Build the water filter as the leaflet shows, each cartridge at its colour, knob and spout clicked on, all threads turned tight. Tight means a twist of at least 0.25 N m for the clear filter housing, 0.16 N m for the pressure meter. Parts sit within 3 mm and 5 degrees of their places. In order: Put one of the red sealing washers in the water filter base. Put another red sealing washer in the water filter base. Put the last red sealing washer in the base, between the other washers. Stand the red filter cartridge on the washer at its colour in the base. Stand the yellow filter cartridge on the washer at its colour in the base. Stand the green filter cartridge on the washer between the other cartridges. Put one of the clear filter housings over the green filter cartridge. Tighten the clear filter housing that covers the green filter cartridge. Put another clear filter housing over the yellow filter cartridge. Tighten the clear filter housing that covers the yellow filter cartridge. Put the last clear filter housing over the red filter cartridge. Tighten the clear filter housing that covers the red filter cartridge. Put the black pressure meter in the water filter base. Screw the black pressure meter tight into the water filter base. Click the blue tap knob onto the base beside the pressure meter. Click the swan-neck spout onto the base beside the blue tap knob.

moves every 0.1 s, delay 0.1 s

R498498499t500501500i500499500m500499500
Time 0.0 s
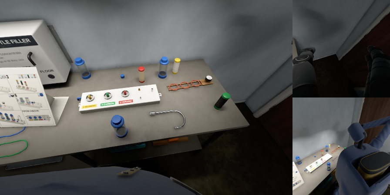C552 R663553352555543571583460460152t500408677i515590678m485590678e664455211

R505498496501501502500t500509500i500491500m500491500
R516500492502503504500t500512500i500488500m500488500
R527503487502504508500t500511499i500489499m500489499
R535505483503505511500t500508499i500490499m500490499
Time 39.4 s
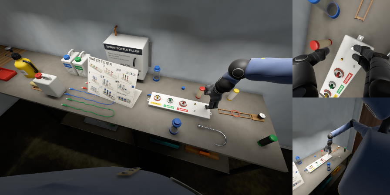C552 R612677379510594531507531405070t500453676i515546678m485546678e679544292

R551498488500508499500e518500466
R551498488499508500500e517502467
R551496489496508501500e513499471
R551498489493508503500e510500477
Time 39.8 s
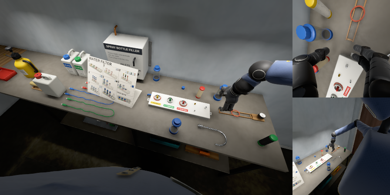C552 R636676374514594530495530405070t500453676i515546678m485546678e687543276

R549498490489507506500e506499486
R547500491487507508500e502497495
R542515492486506508500e497506508
R535525494488505507500
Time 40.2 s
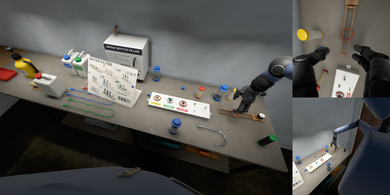C552 R655677370509598516484518403070t500453676i515546678m485546678e690543269

R521533497492504505500
R508532498496502502500
R500519498
hold
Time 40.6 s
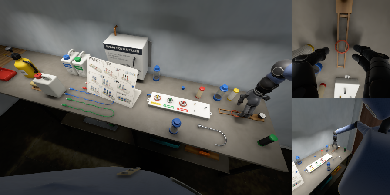C552 R668691367500600500477500403070t500453676i515546678m485546678e687549275

hold
R498497500500500500500
hold
R499499500
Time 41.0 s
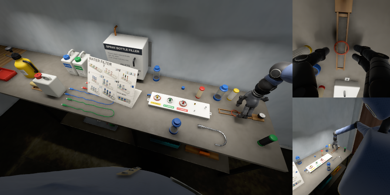C552 R668692367500600500477500403070t500453676i515546678m485546678e688549276

hold
hold
R499497499
hold
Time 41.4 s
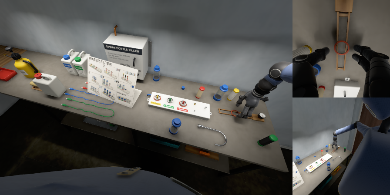C552 R668692367500600500477500403070t500453676i515546678m485546678e687550275

hold
hold
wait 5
R498510499
R497522499
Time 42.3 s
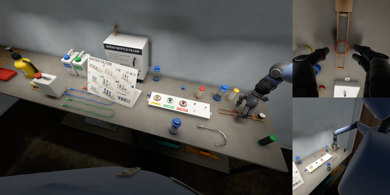C552 R668692367500600500477500403070t500453676i515546678m485546678e687549275

R497523499
R498516500e496510508
R499506500e497503506
R498501498e499503502
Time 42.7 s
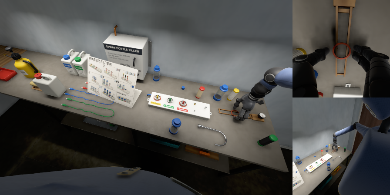C552 R667701367500600500477500403070t500453676i515546678m485546678e686554278

Rt500508500i500492500m500492500
Rt500512501i500488501m500488501
R499501499t500512500
Rt500502500i500498500m500498500
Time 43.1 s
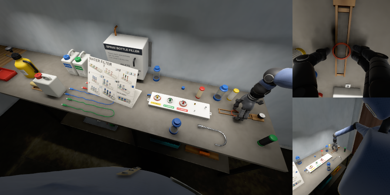C552 R667701367500600499477499403060t500458677i515541678m485541678e686554279

Rt500502499i500498499m500498499
Rt500503499i500497499m500497499
Ri500496500m500496500
Rt500502500
hold
R499493499
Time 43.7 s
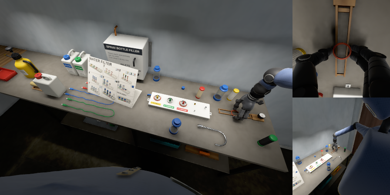C552 R667701367500600499477499403053t500462676i515538678m485538678e686554279

R499478499
R496462499501497500500t500503500i500498500
R491451501501493500500
R478457503500491500500e498479503
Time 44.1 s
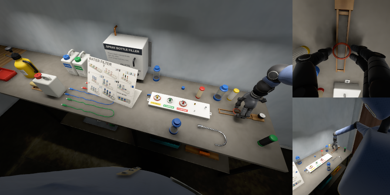C552 R667693367500600500479500402053t500462677i515537678m485537678e687550275

R461475507499491500500e492487517
R449490510499491499500e487496527
R445496512499491500500e485499530
R446497510499491500500e484501530
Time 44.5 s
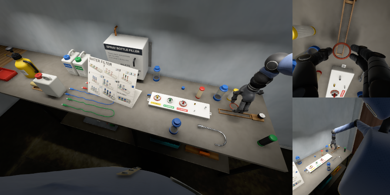C552 R652681371500600501492501400053t500462677i515537678m485537678e685543280

R446495510500492500500e484502528
R445495510500492500500e483501529
R445495510500491500500e480502531
R444495511500491501500e478501532
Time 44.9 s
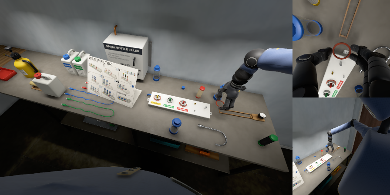C552 R629680375501600500505500400053t500462677i515537678m485537678e678542293

R445497510500492501500e478501531
R446495511500492500500
R446497510500491500500
R446498510500491500500
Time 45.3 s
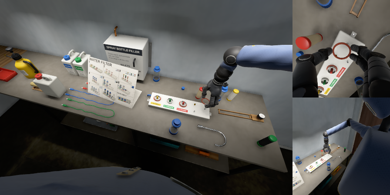C552 R608680379500600500516500401053t500462677i515537678m485537678e668543307

R446495510500491500500e470502531
R446495510500492501500e469499530
R445495510500492501500
R445495510500491500500
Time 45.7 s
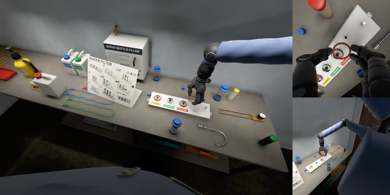C552 R585678384500600500530500405053t500462677i515537678m485537678e655542321

R445497510500491500500
R448500510501492500500
R452506509501493501500e464505524
R464514506500494501500e472511518
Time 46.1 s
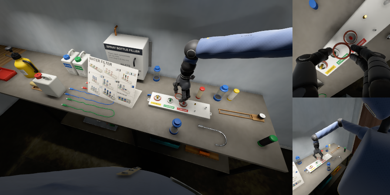C552 R559677389500600500543500410053t500462677i515537678m485537678e639543334

R481522503500497500500
R494522500
R499509499
R499501499
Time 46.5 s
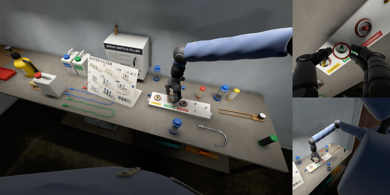C552 R550684391500600499548499412053t500462677i515537678m485537678e630548339

hold
hold
hold
hold
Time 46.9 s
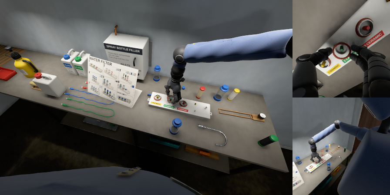C552 R549686391500600500548500412053t500462677i515537678m485537678e630549339

R500499500
hold
hold
R499499499
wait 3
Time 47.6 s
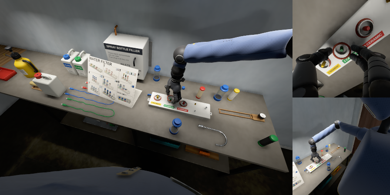C552 R549686391500600500548500412053t500462677i515537678m485537678e630549339

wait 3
R498504499
R498508499
R498509499
R499507500
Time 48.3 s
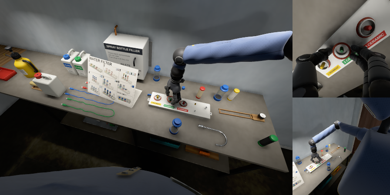C552 R549688391500600500548500412053t500462677i515537678m485537678e630550340

R499506500
R499505499t500502500m500498500
R499503499t500501500i500499500m500499500
Rt500499500i500501500m500501500
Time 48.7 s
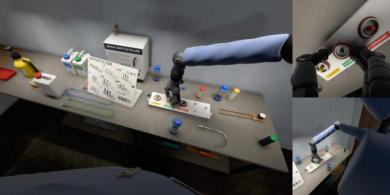C552 R549692391500600500548500412053t500462677i515537678m485538678e629552340

Rt500498500i500502500m500502500
Rt500497500i500504500m500504500
Rt500496500i500505500m500505500
Rt500495500i500507500m500506500
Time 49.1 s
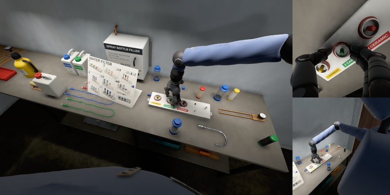C552 R549692391500600500548500412058t500459677i515539678m485540678e629553340

Ri500506500m500506500
Rm500505500
Ri500503500
hold
Ri500501500
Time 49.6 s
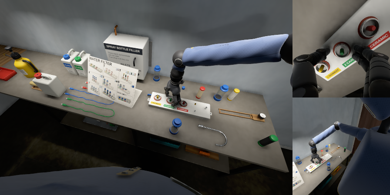C552 R549692391500600500548500412068t500455677i515546678m485546678e629553340

hold
Ri500499500m500499500
hold
R499497499i500498500
R501486499501503500500m500499500
R505476500501506500500t500505499i500496500m500496500
R510477502502511499500i500495500m500495500
R513484503504516499500t500505500i500495500m500495500
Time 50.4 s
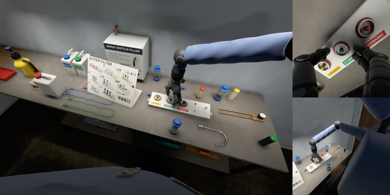C552 R551686391500600501544501410066t500456677i515544678m485545678e632550338

R514490503505517500500i500495500m500495500e517498490
R515492503505517501500t500502500i500498500m500498500e518500489
R514493503506517501500t500509498i500494499m500493499e517502489
R514494502506517501500t500501500i500499500m500498500e518503488
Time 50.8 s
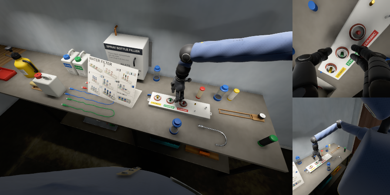C552 R557682393501600507520507402055t500461677i515538678m485540678e639549334

R514494502506517501500t500498500
R515494502506517502500t500496501
R515494502507516502500
R515493503507517502500
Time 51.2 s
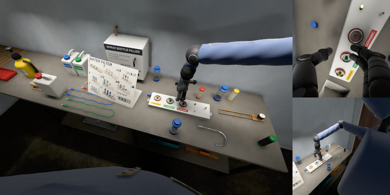C552 R564680394501599516494516402052t500462676i515537678m485537678e646550329

R514493503506517503500
R515494503505517503500
R515494502504517503500
R515493502504517504500e513503487
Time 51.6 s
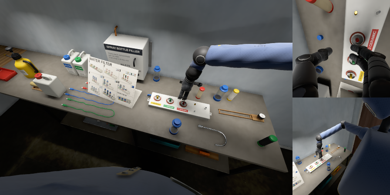C552 R571678396503597524468524408053t500461677i515537678m485537678e653552323

R515493503504517504500e513501488
R515493503503517504500
R515493503502517504500
R516493504502517504500
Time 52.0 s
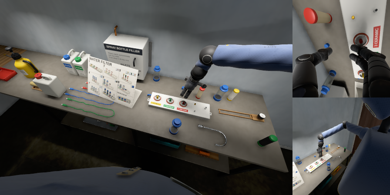C552 R578675398504596529444526421053t500461677i515537678m485537678e658552318

R515493504502517504500
R515493503501518504500
R516494503501518504500
R515493504501517505500
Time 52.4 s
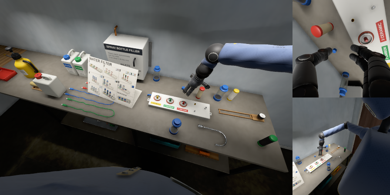C552 R584673400505595530426523437053t500461677i515537678m485537678e662553314

R515492504501517505500e506501492
R516493503501517504500e506499493
R515493503501517504500
R515493503501517504500
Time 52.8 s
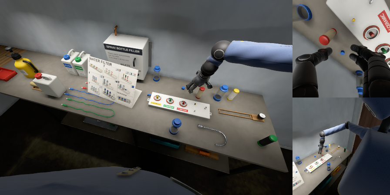C552 R593670402506595529409517463053t500461677i515537678m485537678e665553310

R515493503502518504500
R515493503503518504500
R515493503503517505500
R515493503503517505500
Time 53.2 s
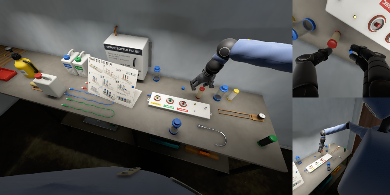C552 R599668403507595530402512486053t500461677i515537678m485537678e668554307

R516493503503517504500e509502490
R515495503504516504500e508502490
R512501503504514504500
R510507502503511503500
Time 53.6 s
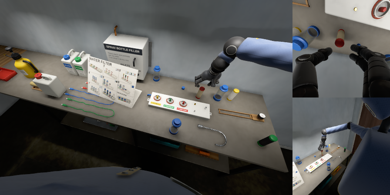C552 R607665405509594533401504515053t500461677i515537678m485537678e672554302

R505506501502506502500
hold
hold
hold
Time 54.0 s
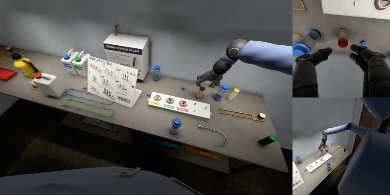C552 R610668406509593534403500525053t500461677i515537678m485537678e673557300

hold
hold
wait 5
R498509499
R497521499
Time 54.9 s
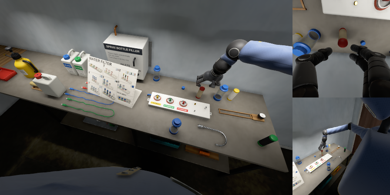C552 R610668406509593535403500525053t500461677i515537678m485537678e673557300

R497526499
R499524500
R499520499e498510501
R499514499
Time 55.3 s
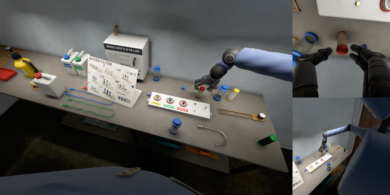C552 R609677406509594534403500525053t500461677i515537678m485537678e672563301

R499505499
hold
hold
R499499499t500504500i500496500m500496500
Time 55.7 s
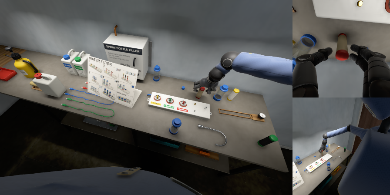C552 R609682406509593535403500525053t500461677i515537678m485537678e672564301

Rt500512500i500488500m500488500
Rt500512500i500488500m500488500
Rt500512500i500488500m500488500
Rt500502499i500498499m500498499
